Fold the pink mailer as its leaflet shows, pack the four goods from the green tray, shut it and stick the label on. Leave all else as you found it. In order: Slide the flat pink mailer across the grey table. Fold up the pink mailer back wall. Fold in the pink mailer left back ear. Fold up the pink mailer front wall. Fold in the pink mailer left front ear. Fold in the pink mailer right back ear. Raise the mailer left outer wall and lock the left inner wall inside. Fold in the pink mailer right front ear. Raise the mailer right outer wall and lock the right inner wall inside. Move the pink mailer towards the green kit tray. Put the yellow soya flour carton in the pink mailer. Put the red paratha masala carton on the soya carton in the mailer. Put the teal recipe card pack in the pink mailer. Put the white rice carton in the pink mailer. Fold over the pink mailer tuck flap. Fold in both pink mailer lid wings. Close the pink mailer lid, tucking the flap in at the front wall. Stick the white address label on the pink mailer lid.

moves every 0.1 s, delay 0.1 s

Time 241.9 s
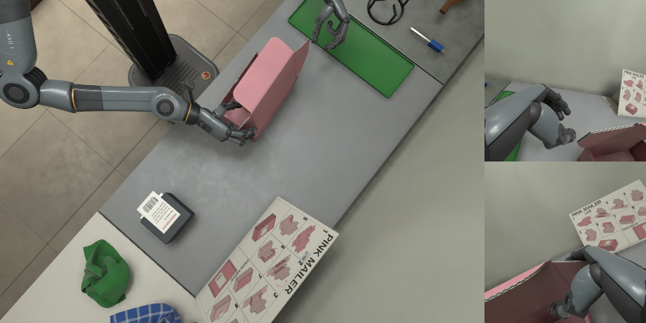C582 R500707305579547539544500410072t516506623i527589624m506600623r487542568e364676318 L558707365461561431413500550026t517475624i525432624m506432624r487460566e517647484

Rm500500501
Rm500498500r500499499
Rm500496500
Rm500496500
Rm500496501
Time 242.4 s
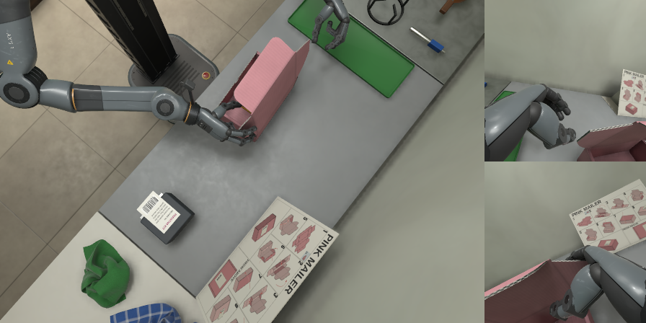C582 R500707305579547539544500410073t516505623i527589624m506599624r487540567e364676318 L558707365461561431413500550026t517475624i525432624m506432624r487460566e517647484

Rm500496501
Rm500496501
hold
R500500501
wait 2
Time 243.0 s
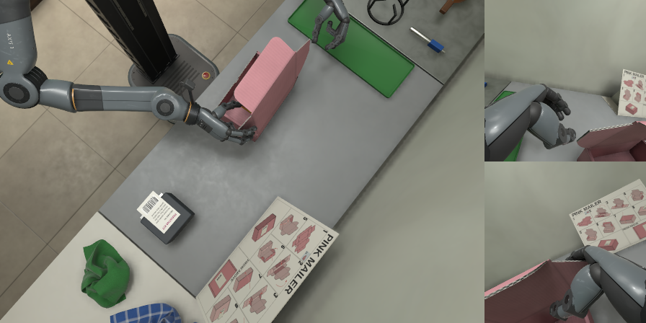C582 R500707305579547539544500410070t516505623i527589624m506595625r487540567e363677318 L558707365461561431413500550026t517475624i525432624m506432624r487460566e517647484

R495499498 L494499504500494500500i500499500m500499500
R490499496t501501500i500499500e491493497 L488497507500489500500t500501499i500498500m500498500
R490500493t501506500i500497500m500498499r500500498e492494497 L485496509500487500500
R492501490500501500500r500500497 L485495509500486500500t500502499m500498500
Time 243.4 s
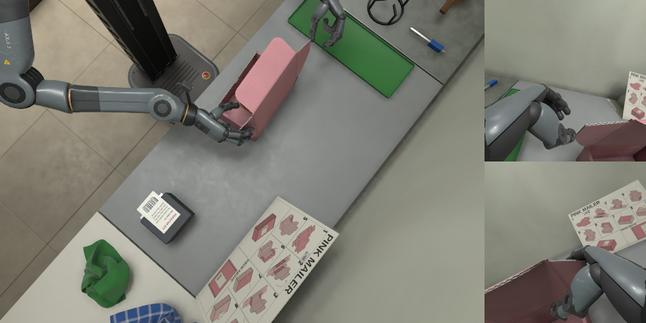C582 R497707304579547539544500410070t517505623i527589624m506594625r487540567e362675318 L555706366468561428408500540028t517475624i526431624m506431624r487460566e515650488

R495503487500502500500t500506500i500496500m500498499r500500497 L485496508500486500500t500502500e487509515
R497504486500503500500t500504500i500496500m500497500r500500497 L488496507500488500500e489506512
R498504488500503500500t500504500i500496500m500497500r500500497 L493498504500493500500
R498502490500503500500t500504500i500497500m500497500r500500497 L497500501
